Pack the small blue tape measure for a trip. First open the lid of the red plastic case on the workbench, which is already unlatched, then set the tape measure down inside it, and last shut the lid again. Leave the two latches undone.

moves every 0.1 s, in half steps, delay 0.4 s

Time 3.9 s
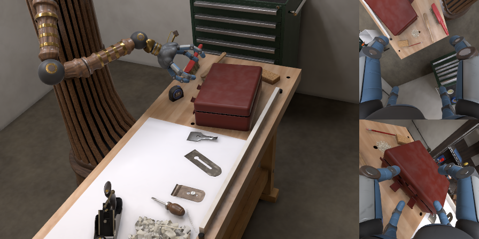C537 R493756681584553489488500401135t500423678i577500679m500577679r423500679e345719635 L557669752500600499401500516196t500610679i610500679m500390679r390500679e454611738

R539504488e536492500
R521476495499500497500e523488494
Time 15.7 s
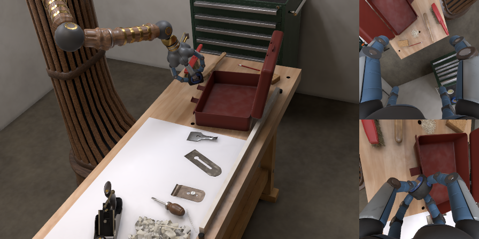C537 R494764680540591512528501404025t500479677i542500678m500524678r462500678e379672618 L557669752500600499401500516196t500610679i610500679m500390679r390500679e454611738

R597498472497534496500e576510554
R591512474499532497500e575516560
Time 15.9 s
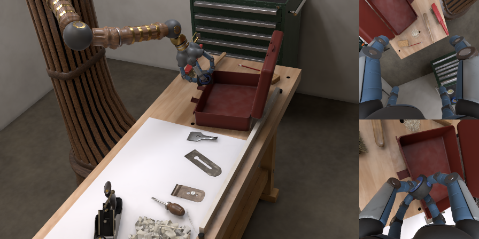C537 R505764676541591507515501401025t500479677i542500678m500524678r462500678e386673621 L557669752500600499401500516196t500610679i610500679m500390679r390500679e454611738

R581532476499530497500e571524565
R553562484497520496500e551540559
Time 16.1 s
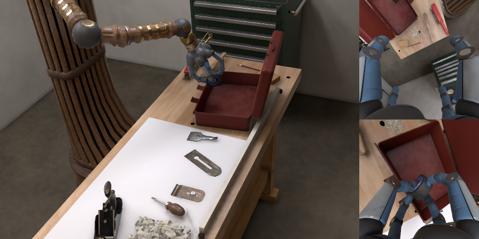C537 R516764672541591501501501400025t500479677i542500678m500524678r462500678e394674626 L557669752500600499401500516196t500610679i610500679m500390679r390500679e454611738

R524582492497510496500e529548548
R505584498e518548540
